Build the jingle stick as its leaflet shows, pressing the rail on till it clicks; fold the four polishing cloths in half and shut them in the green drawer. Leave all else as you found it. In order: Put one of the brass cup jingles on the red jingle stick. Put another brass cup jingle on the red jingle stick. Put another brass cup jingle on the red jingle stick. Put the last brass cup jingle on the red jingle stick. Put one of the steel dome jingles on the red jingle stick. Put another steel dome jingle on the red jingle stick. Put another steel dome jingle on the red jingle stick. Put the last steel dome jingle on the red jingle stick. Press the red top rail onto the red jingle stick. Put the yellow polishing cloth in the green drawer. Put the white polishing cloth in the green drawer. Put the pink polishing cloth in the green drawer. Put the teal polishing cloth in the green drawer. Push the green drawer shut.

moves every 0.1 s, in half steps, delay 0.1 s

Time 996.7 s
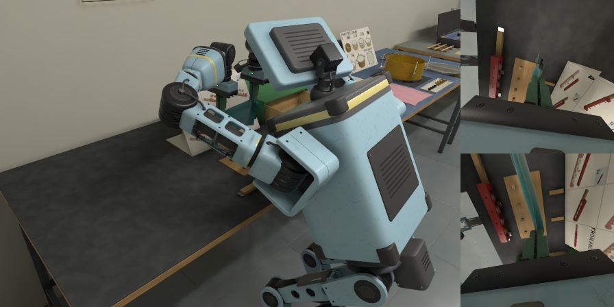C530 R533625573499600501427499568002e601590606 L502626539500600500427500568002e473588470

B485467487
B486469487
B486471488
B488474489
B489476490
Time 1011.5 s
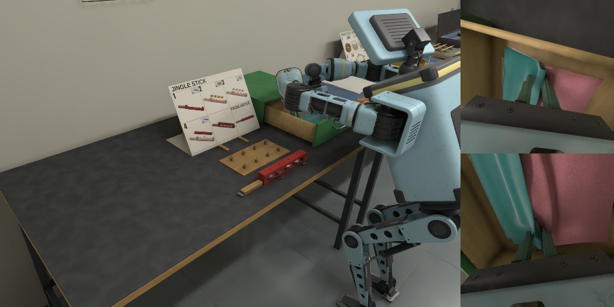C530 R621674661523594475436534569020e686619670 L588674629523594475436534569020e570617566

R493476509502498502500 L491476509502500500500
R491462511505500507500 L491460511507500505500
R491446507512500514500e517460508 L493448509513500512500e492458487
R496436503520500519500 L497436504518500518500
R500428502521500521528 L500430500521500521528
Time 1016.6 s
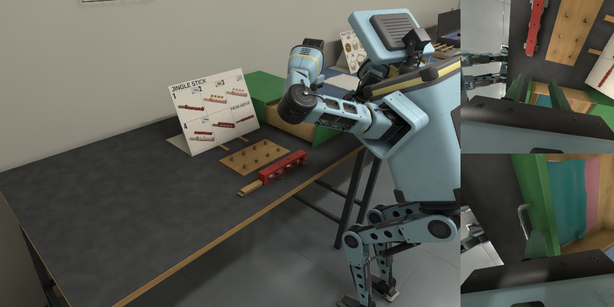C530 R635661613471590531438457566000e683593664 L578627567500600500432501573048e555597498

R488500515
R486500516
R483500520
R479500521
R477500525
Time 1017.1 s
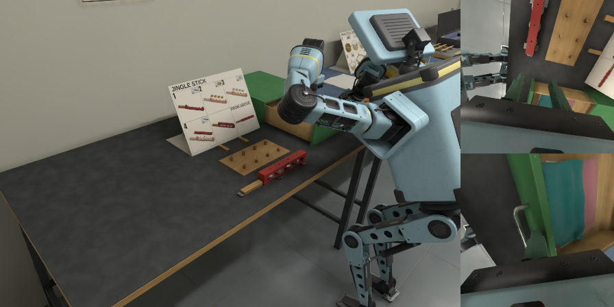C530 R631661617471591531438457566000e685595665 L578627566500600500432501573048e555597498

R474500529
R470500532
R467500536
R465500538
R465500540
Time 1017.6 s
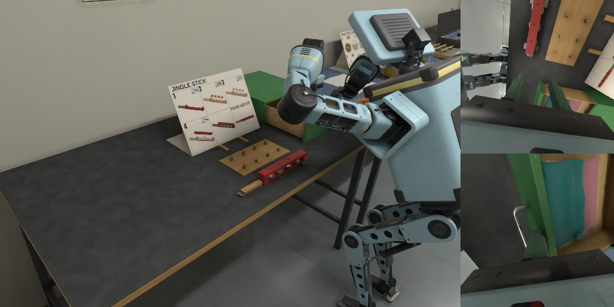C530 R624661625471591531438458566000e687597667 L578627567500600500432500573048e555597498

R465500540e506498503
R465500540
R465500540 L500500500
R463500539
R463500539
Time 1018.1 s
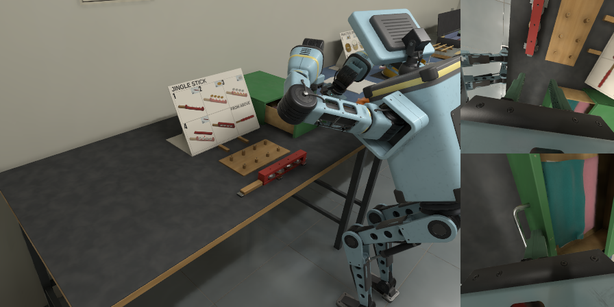C530 R615661634471591531438458566000e688598668 L578627566500600500432500573048e555598498

R465500540
R465500540
R465500540
R465500538
R465500538e491502495
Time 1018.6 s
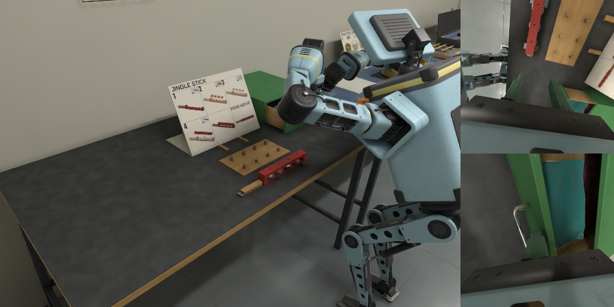C530 R604661646471591531438458566000e686601668 L578627566500600500432500573048e555598498

R467500536e487500492
R469500534
R472500533
R474500529
R477500525
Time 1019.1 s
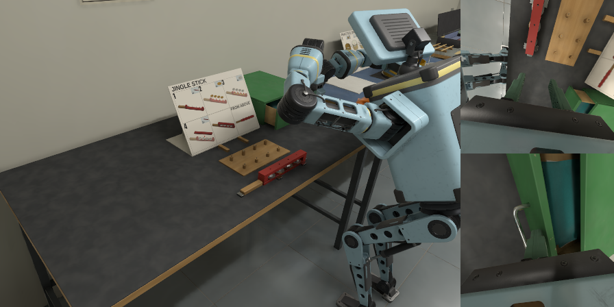C530 R595660655471591531438458566000e683602666 L578627566500600500432500573048e555597497

R481500522
R484502518
R486502514
R488502513
R491502511
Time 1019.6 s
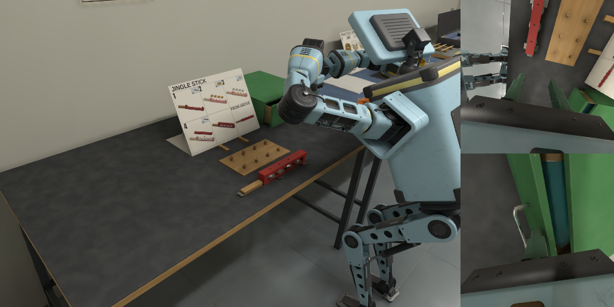C530 R591660660470590531438457566000e681604665 L578627566500600500432500573048e555597497

hold
hold
hold
R497500504
R495500505
R493500507
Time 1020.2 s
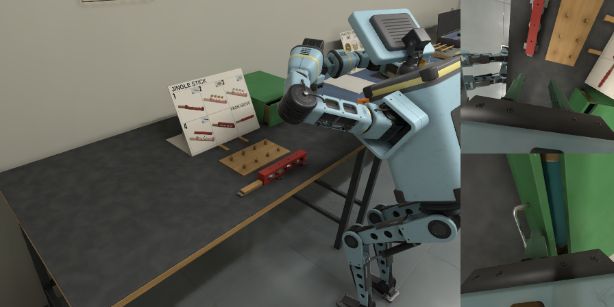C530 R590660661470590531438457566000e680604665 L578627566500600500432501573048e555597497

R493500509
R493502509
R493502509
R493502507
R493502507
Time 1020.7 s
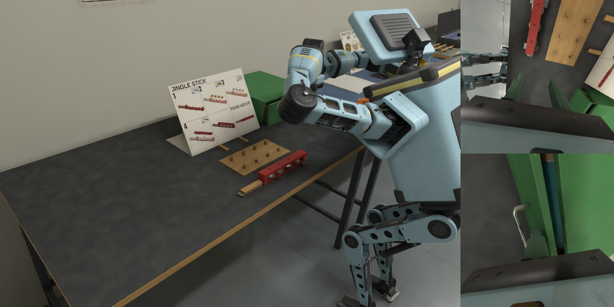C530 R588660663470590531438457566000e679605664 L578627566500600500432500573048e555597497

R493502507
R493502509
R493502507
R495502507
R495502507
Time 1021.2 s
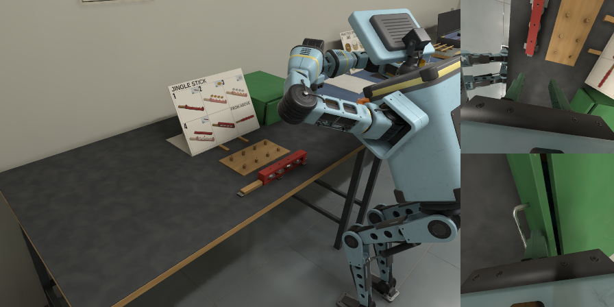C530 R586660665470590531438457566000e678605663 L578627566500600500432500573048e555597497

R495502507
R495502507
R495502507
R495502507
R495502507
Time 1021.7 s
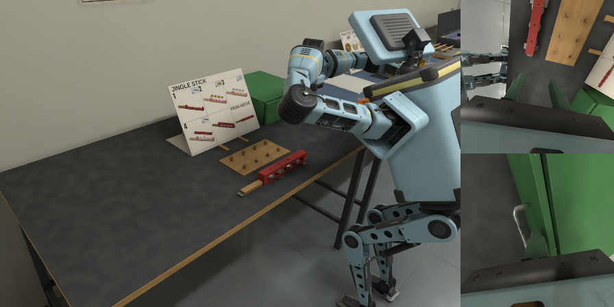C530 R585660666470590531438457566000e677606663 L578627566500600500432500573048e555597497

R495502507
R495502507
R495502507
R493502509
hold
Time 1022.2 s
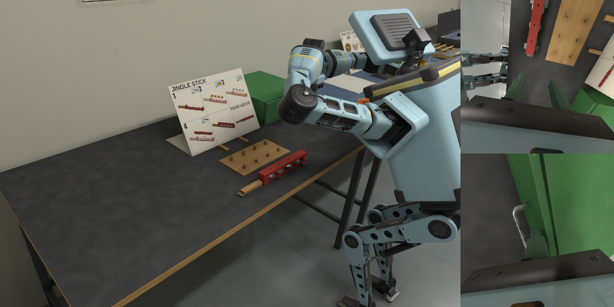C530 R585660667471591530438458566000e677606663 L578627566500600500432500573048e555597497

R500502502
hold
R498502502500500500500
hold
hold
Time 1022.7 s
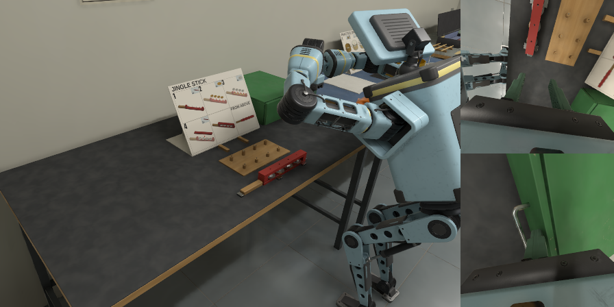C530 R585660666471591530438458566000e677606663 L578627566500600500432500573048e555597497

hold
R502492500 L496500497500500500540
R509482495 L495500493500500500540
R520464488 L494498485500500500540
R529454482500500500540 L493498479500500500540
R541446479500500500540 L489498474
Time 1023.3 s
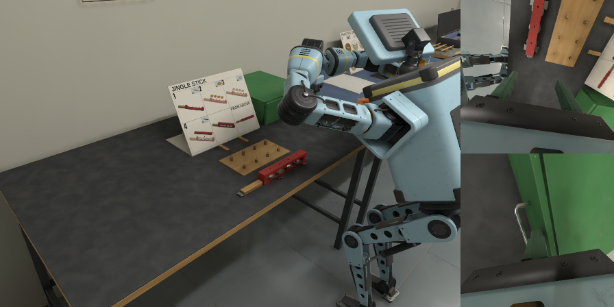C530 R587656665471591530438458566000e679604664 L577627565500600499432501573084e555598496

R551448479498500498540 L487498474
R563456480497500496540e546464518 L488498472
R569466481495500495540 L488498472
R573468483495500495540 L488496472
R575470486495500493540 L487496474
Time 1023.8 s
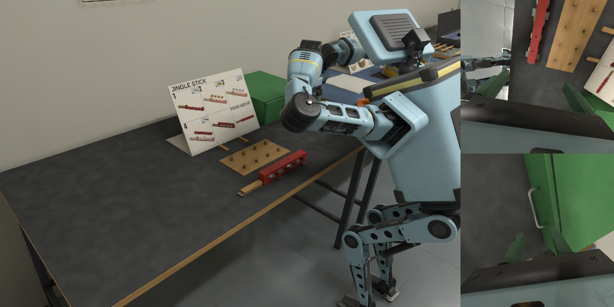C530 R604643659472592528437461567065e693594670 L573626557500600500432500573109e557601487

R575470484495500493538 L488498472
R575470484495500493500 L486498472
R573472483495500493500e553480511 L488498472
R573472483495500493500e553480509 L488498472
R575470484495502493500e555484509 L488496472
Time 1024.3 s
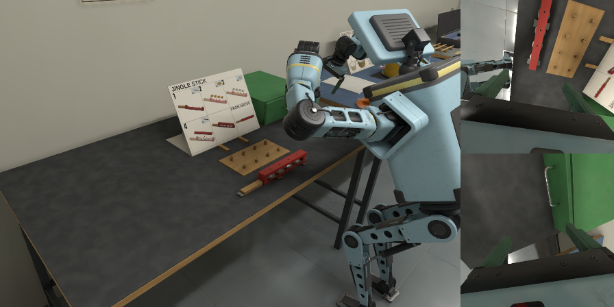C530 R622636655477594524436466569110e705591673 L570625550500600500432501573109e558604481

R573472485495500495500e554488507 L487496474
R562476486497500496500 L489498476
R550480488497500496500 L490500481
R535486493497500496500 L492500487e508498485
R523492497 L495500493e508492489
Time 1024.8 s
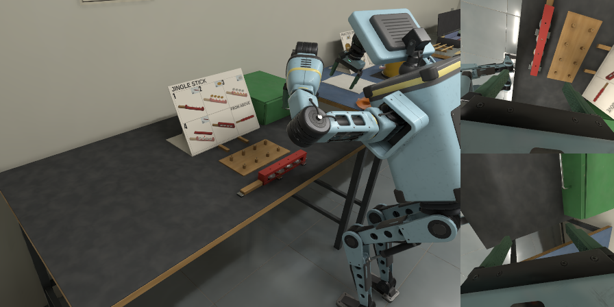C530 R641628651481596520435472570110e720587675 L567625543500600500432501573109e561606474

R510496497 Le503498494
hold
R500500500 L500500500
hold
hold
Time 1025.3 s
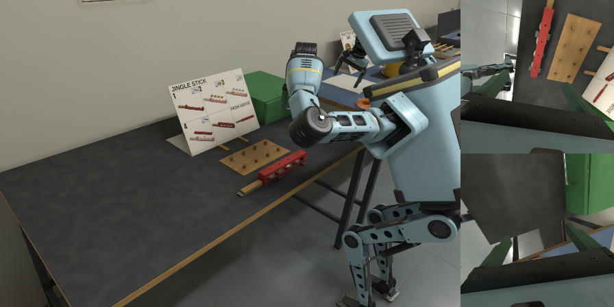C530 R643627650482596520434473570110e721587675 L566625542500600500432501573109e562605474

hold
hold
hold
hold
hold
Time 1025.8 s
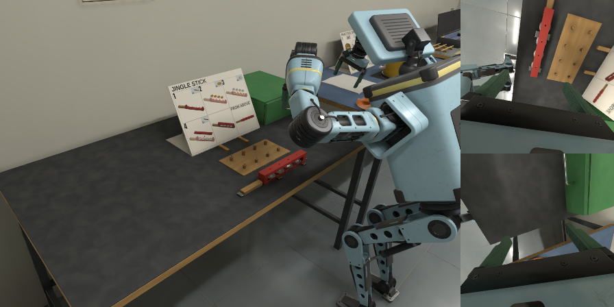C530 R643628650482596520434473571110e721587675 L566625542500600500432501573109e562605474

hold
hold
hold
hold
hold
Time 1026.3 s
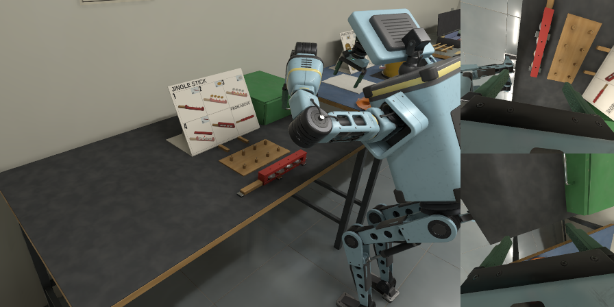C530 R643628650482596520434473571110e721587675 L566625542500600500432501573109e562605474

done
